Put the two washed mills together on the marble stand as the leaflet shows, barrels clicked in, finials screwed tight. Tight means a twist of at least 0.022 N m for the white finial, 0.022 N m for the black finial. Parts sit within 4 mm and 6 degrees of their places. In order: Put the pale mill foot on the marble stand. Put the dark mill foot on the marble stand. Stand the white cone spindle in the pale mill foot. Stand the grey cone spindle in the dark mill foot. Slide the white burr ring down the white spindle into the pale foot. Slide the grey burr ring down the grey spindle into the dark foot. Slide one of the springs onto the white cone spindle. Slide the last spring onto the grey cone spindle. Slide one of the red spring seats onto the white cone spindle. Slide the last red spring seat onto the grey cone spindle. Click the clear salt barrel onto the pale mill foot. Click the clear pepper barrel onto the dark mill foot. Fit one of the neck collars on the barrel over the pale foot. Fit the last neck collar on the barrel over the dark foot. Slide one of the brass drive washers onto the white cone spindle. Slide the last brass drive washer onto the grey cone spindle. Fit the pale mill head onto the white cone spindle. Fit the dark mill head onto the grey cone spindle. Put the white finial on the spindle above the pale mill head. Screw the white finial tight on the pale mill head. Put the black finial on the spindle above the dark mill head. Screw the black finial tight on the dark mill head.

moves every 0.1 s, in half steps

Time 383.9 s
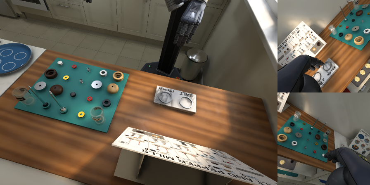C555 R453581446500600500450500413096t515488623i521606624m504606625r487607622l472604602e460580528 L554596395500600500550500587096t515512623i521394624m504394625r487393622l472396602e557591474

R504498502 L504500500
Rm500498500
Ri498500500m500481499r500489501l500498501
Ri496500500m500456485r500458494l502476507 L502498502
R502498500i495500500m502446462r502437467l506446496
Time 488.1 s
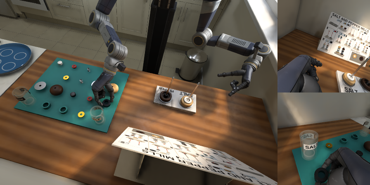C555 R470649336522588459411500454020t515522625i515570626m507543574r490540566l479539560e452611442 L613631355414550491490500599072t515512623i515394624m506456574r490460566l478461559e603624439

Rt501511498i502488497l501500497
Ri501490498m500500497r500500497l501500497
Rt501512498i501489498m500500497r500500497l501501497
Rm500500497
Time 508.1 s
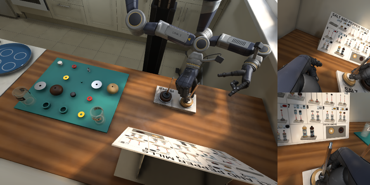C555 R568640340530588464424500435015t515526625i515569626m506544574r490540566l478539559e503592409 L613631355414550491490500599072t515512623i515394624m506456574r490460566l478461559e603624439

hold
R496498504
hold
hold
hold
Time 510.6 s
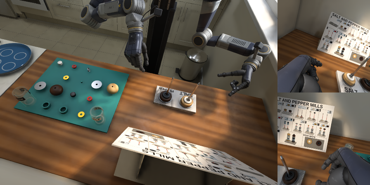C555 R513612360543588481460500408015t515526625i515569626m506544574r490540566l478539559e443604440 L613631355414550491490500599072t515512623i515394624m506456574r490460566l478461559e603624439

R402528537500478502500e457510614
R400528535500480502500e465500608
R402528535500478500500e469490600
R402530537502478500500e473484592
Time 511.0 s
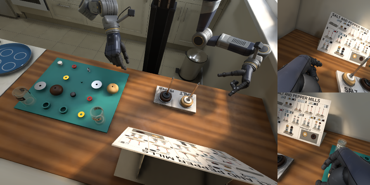C555 R492618368546588488475499403015t515526625i515569626m506544574r490540566l478539559e435605464 L613631355414550491490500599072t515512623i515394624m506456574r490460566l478461559e603624439

R402530537502478502500e477478578
R404530535500478502500e482476566
R404528535500478500500
R404528537500478500500
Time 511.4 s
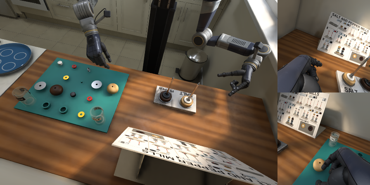C555 R468626377547588497493500400015t515526625i515569626m506544574r490540566l478539559e431600479 L613631355414550491490500599072t515512623i515394624m506456574r490460566l478461559e603624439

R406528537500484500500
R408530537
R412534535e506496528
R422540533e504498520
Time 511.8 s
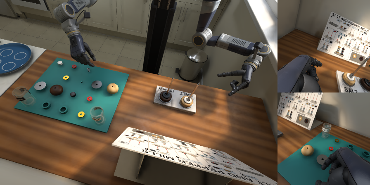C555 R448633384547588500500500400015t515526625i515569626m506544574r490540566l478539559e432599487 L612631355414550491490500599072t515512623i515394624m506456574r490460566l478461559e603624439

R444544524
R468542514
R488524508
R498508504
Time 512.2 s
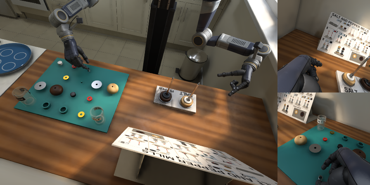C555 R439641388547588500500500400015t515526625i515569626m506544574r490540566l478539559e434601488 L612631355414550491490500599072t515512623i515394624m506456574r490460566l478461559e603624439

hold
hold
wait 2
R502498500
hold
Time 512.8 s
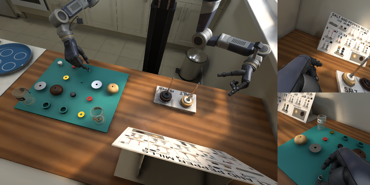C555 R439641388547588500500500400015t515526625i515569626m506544574r490540566l478539559e434601488 L612631355414550491490500599072t515512623i515394624m506456574r490460566l478461559e603624439

R502498500
hold
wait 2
R502514502
R502530500
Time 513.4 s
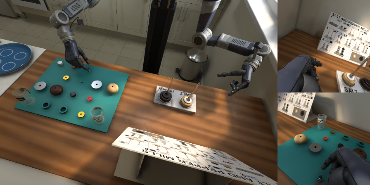C555 R439643388547588500500500400015t515526625i515569626m506544574r490540566l478539559e434601488 L612631355414550491490500599072t515512623i515394624m506456574r490460566l478461559e603624439

R500534500
R500530500
R500518502
hold
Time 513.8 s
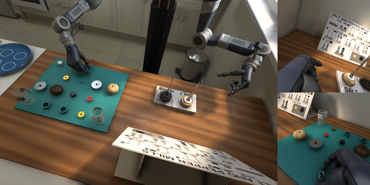C555 R439649387547588500500500400015t515526625i515569626m506544574r490540566l478539559e436603487 L612631355414550491490500599072t515512623i515394624m506456574r490460566l478461559e603624439

hold
Rt500505500i500494500
Rt500506500i500493500
Rt500506500i500493500
Rt500506500i501492500
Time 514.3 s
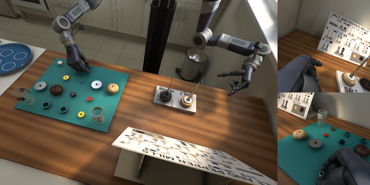C555 R439649387547588500500500400007t515531625i515562626m506544574r490540566l478539559e436603487 L612631355414550491490500599072t515512623i515394624m506456574r490460566l478461559e603624439

Rt500505500i501493500
Rt500505499i501492499
Ri501494498
Rm500500498r500500498l501500498
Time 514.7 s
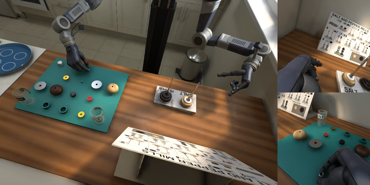C555 R439648387547588500500500400002t515533625i516558627m506544574r490540566l478539559e436603487 L612631355414550491490500599072t515512623i515394624m506456574r490460566l478461559e603624439

Rm500500497r500500497
Rm500500497l501501498
Rm500500498r500501498l500501498
hold
hold
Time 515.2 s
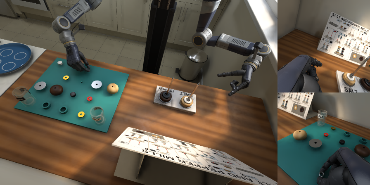C555 R439649387547588500500500400002t515533625i516558626m507544570r490541562l479540556e436603487 L612631355414550491490500599072t515512623i515394624m506456574r490460566l478461559e603624439

R506478500e490488502
R512456498
R528440490
R548432478
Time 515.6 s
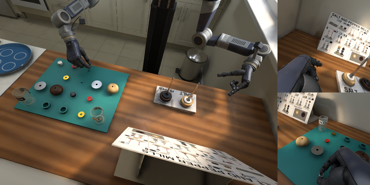C555 R444639386547588500500500400002t515533625i516558626m507544570r490541562l479540556e434601487 L612631355414550491490500599072t515512623i515394624m506456574r490460566l478461559e603624439

R570436471500506500500t501505499m500500499
R582446467500514500500e490494482
R588454465500524500500e494502478
R592458465500532500500e502512468
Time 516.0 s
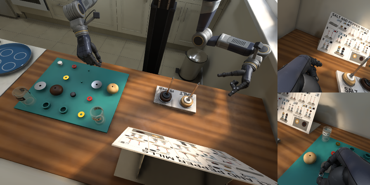C555 R461628378546589495487500401002t515533625i516558626m507544569r490541562l479540556e432600483 L612631355414550491490500599072t515512623i515394624m506456574r490460566l478461559e603624439

R594458465498538498500
R592458463498538498500
R590458463500538500500
R590458463500538500500
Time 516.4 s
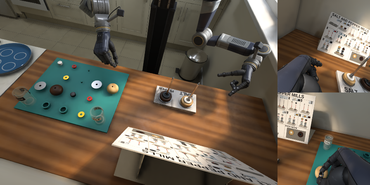C555 R482619369543589482461500408002t515533625i516558626m507544569r490541562l479540556e435605469 L613631355414550491490500599072t515512623i515394624m506456574r490460566l478461559e603624439

R588458463498538500500e527508380
R590460463498538500500e531492364
R592458463500538500500e545480354
R592458463500538500500e563470354
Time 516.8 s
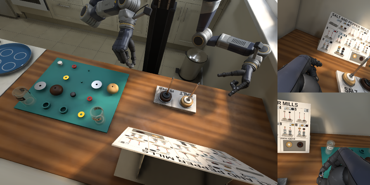C555 R501610360536589471436500423002t515533625i516558626m507544569r490541562l479540556e443605441 L612631355414550491490500599072t515512623i515394624m506456574r490460566l478461559e603624439

R596462465498534500500e577462365
R598468467498530500500t502505499r500500499e587460383
R596476471498518500500e585462411
R588484475e572468439
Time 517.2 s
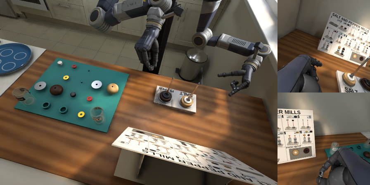C555 R521604352529588464423499436002t516533625i516558626m507544569r490541561l479540556e461596416 L613631355414550491490500599072t515512623i515394624m506456574r490460566l478461559e603624439

R568492483e554478460
R548498490500498498500
R524500496
hold
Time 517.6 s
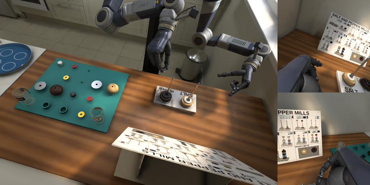C555 R530603350530588464424500435002t516533625i516558626m507544569r490541561l479540556e470593410 L613631355414550491490500599072t515512623i515394624m506456574r490460566l478461559e603624439

hold
hold
hold
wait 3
R496500504
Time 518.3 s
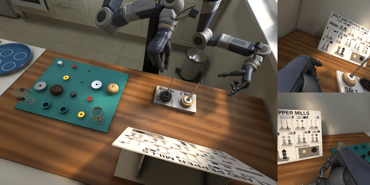C555 R530603350530588464424500435002t516533625i516558626m507544569r490541561l479540556e470593410 L613631355414550491490500599072t515512623i515394624m506456574r490460566l478461559e603624439

Rt499505498
hold
hold
hold
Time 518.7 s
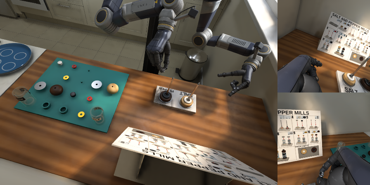C555 R530603350530588464424500435002t515533624i516558626m507544569r490541561l479540556e469593410 L613631355414550491490500599072t515512623i515394624m506456574r490460566l478461559e603624439

R514500498
R530504494
R540506490
R542506490
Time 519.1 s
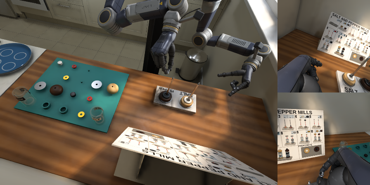C555 R536605348530588464424500435002t515533624i516558626m507544569r490541561l479540556e474592408 L613631355414550491490500599072t515512623i515394624m506456574r490460566l478461559e603624439

R536504492
R526504496e520488490
R512510498
R502518502
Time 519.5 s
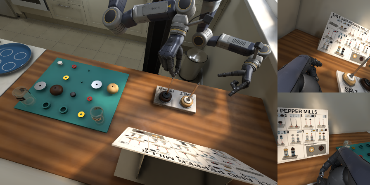C555 R542606347530588464424500435002t515533624i516558626m507544569r490541561l479540556e479591407 L613631355414550491490500599072t515512623i515394624m506456574r490460566l478461559e603624439

R498522504t501505499i500496499
R498524502
R498536502
R498550504
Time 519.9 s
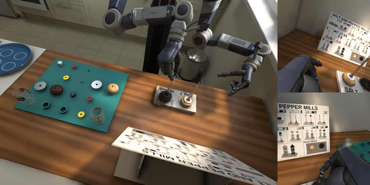C555 R542613347530588464424500435002t515534624i516558626m507544569r490541561l479540556e478594409 L613631355414550491490500599072t515512623i515394624m506456574r490460566l478461559e603624439

R498566502
R498580502e494526522
R498584502e494524522
R498578502e498524522
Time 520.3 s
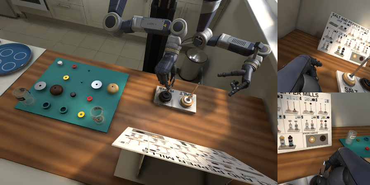C555 R542629346530588464424500435002t515534624i516558626m507544569r490541561l479540556e477600414 L613631355414550491490500599072t515512623i515394624m506456574r490460566l478461559e603624439

R498564504e500520518
R498546504
R498522504
Rt501503499i501496499
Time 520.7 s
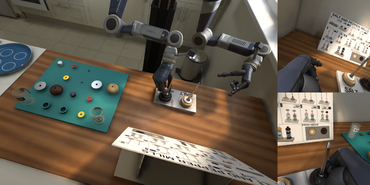C555 R542640347530588464424500435002t515534624i516558626m507544569r490541561l479540556e477603417 L613631355414550491490500599072t515512623i515394624m506456574r490460566l478461559e603624439

R498498502t500501500i500499500
Rt500499500i500501500
Rt500498500i500502500
Rt500497500i500503500
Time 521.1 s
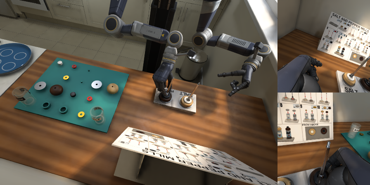C555 R542640347530588464424500435004t515532625i516560626m507544569r490541561l479540556e477603417 L613631355414550491490500599072t515512623i515394624m506456574r490460566l478461559e603624439

Rt500496500i499505500
Rt500493500i499509499m500500502r500500502l500500502
Rt500496500i499507499m500499503l500499502
Ri500504499m500499503r500500502l500499503
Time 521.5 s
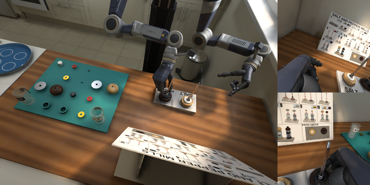C555 R542640347530588464424500435014t515526625i515567626m507544571r490541563l478540557e477603417 L613631355414550491490500599072t515512623i515394624m506456574r490460566l478461559e603624439

Rm500500502r500500502
Rm500501502r500500502
Rr500500502
hold
Ri500499500
hold
R498496502t500496500i500503500
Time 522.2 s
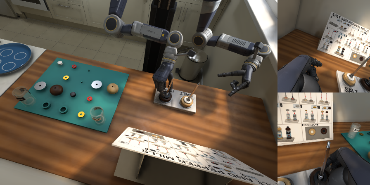C555 R542640347530588464424500435015t515526625i515568625m507544574r490541566l478539559e477603417 L613631355414550491490500599072t515512623i515394624m506456574r490460566l478461559e603624439

R498478502
R500456502
R500432502
R500412502e502468470
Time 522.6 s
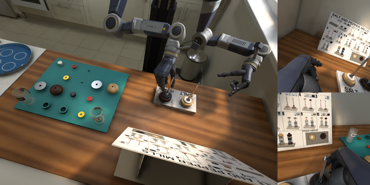C555 R542629347530588464424500435020t515522625i515571625m507544574r490541566l478539559e477601415 L613631355414550491490500599072t515512623i515394624m506456574r490460566l478461559e603624439

R498400502e502460466
R494398502e504460468
R476404502e492466476
R452418502e474474486
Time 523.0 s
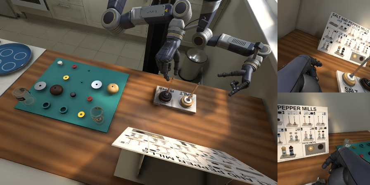C555 R538607346530588464424500435020t515522625i515571625m507544574r490541566l478539559e477593408 L613631355414550491490500599072t515512623i515394624m506456574r490460566l478461559e603624439

R424458499e448494508
R406500497e432516529
R400526495e428528547
R400536497e432532555
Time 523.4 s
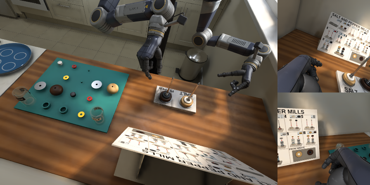C555 R518608345530588464424500435020t515522625i515571625m507544574r490541566l478539559e463595414 L613631355414550491490500599072t515512623i515394624m506456574r490460566l478461559e603624439

R402538497e438532562
R402538497e446530564
R402538497e452524566
R402540497e458522568
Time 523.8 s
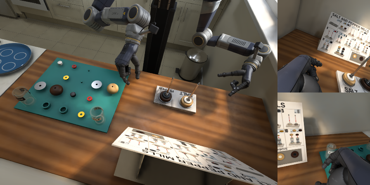C555 R497617344530588464424500435020t515522625i515571625m507544574r490541566l478539559e450602428 L613631355414550491490500599072t515512623i515394624m506456574r490460566l478461559e603624439

R402538497e464520566
R402538497e470516562
R402538497e476512558
R404538497e480508552
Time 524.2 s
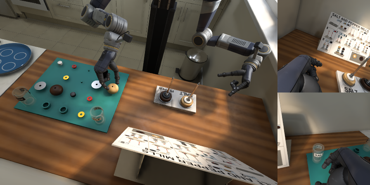C555 R478624343530588464424500435020t515522625i515571625m507544574r490541566l478539559e443605442 L613631355414550491490500599072t515512623i515394624m506456574r490460566l478461559e603624439

R404538497e482506546
R404540497e484504540
R410544499e488502534
R420548499e492502528
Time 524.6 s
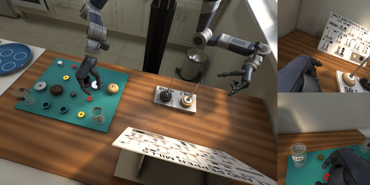C555 R456635342530588464424500435020t515522625i515571625m507544574r490541566l478539559e440606451 L613631355414550491490500599072t515512623i515394624m506456574r490460566l478461559e603624439

R442546500e498504518
R466542500e504506510
R486526502
hold
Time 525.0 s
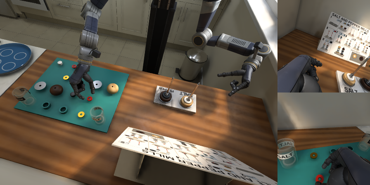C555 R449642341530588464424500435020t515522625i515571625m507544574r490541566l478539559e440607455 L613631355414550491490500599072t515512623i515394624m506456574r490460566l478461559e603624439

hold
hold
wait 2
R502498500
hold
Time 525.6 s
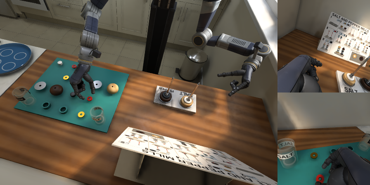C555 R449642341530588464424500435020t515522625i515571625m507544574r490541566l478539559e440607455 L613631355414550491490500599072t515512623i515394624m506456574r490460566l478461559e603624439

hold
R500498502
hold
R500500502
R502514502
R502530502
R502534502
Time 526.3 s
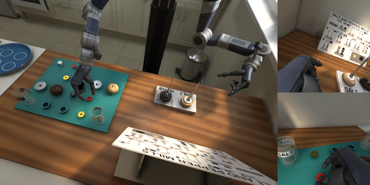C555 R450645341530588464424500435020t515522625i515571625m507544574r490541566l478539559e441608455 L613631355414550491490500599072t515512623i515394624m506456574r490460566l478461559e603624439

R500528502
R500518502
hold
hold
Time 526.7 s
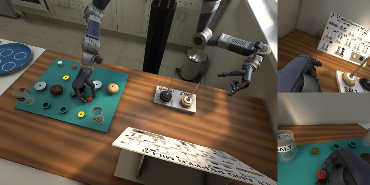C555 R450650341530588464424500435020t515522625i515571625m507544574r490541566l478539559e443610455 L613631355414550491490500599072t515512623i515394624m506456574r490460566l478461559e603624439

Rt500506500i500497500
Ri500496500
Rt500506500i500496500
Rt500505500i500496500
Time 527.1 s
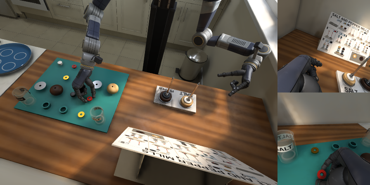C555 R450650341530588464424500435013t516527625i515568625m507544574r490541566l478539559e443610455 L613631355414550491490500599072t515512623i515394624m506456574r490460566l478461559e603624439

Rt499504500i500496500
Ri500496500
Rt499504498i500497499
Rt500507498i501495499m500500497r500500497l501500498
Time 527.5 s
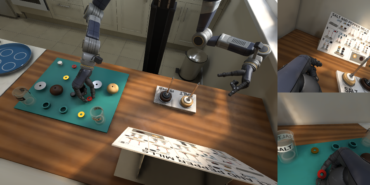C555 R450650341530588464424500435009t516530625i515565625m507544574r490541566l478539559e443610455 L613631355414550491490500599072t515512623i515394624m506456574r490460566l478461559e603624439

Rt500504499i500497499
Rt500504499i500496499m500500497r500500497l501500497
Rm500500497r500500497l500501498
Rr500501498
hold
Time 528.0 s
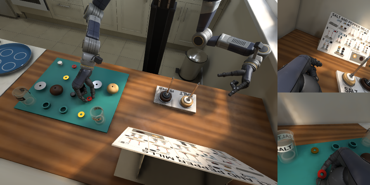C555 R450650341530588464424500435009t516530624i515565625m507544569r490541561l479540555e443610455 L613631355414550491490500599072t515512623i515394624m506456574r490460566l478461559e603624439

R500496502
R504478502e490492494
R510458502e486488492
R530442504e492488486
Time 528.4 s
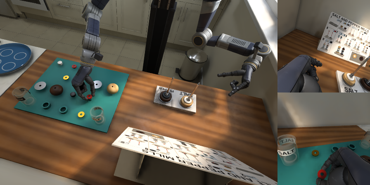C555 R451644341530588464424500435009t516531624i515565625m507544569r490541561l479540556e441608455 L612631355414550491490500599072t515512623i515394624m506456574r490460566l478461559e603624439

R552434504e498490478
R574438505e504494470
R588448505e510498462
R594454505e514496456
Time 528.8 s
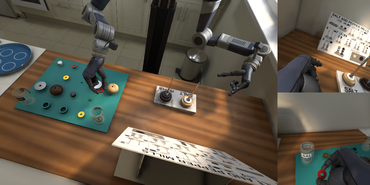C555 R468631342530588464424500435009t516531624i515565625m507544569r490541561l479540556e442607449 L613631355414550491490500599072t515512623i515394624m506456574r490460566l478461559e603624439

R596458507e518494452
R596460507e522492448
R596462507e524488442
R596462507e528484438
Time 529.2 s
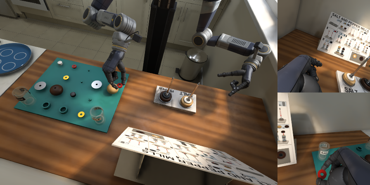C555 R489623343530588464424500435009t516531624i515565625m507544569r490541561l479540556e446606438 L613631355414550491490500599072t515512623i515394624m506456574r490460566l478461559e603624439

R596462507e534482434
R596460507e540478432
R596460507e546474432
R596462507e552472434
